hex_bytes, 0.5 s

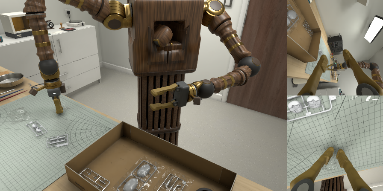R -386 513 783, 0 100 0, -34 0 94, 10. L 41 362 612, -92 0 -39, 4 -100 -8, 45. Camera 538, 0 49 87, 100 0 0

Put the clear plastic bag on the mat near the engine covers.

8078018017FC7F68058068008008008008008008DD
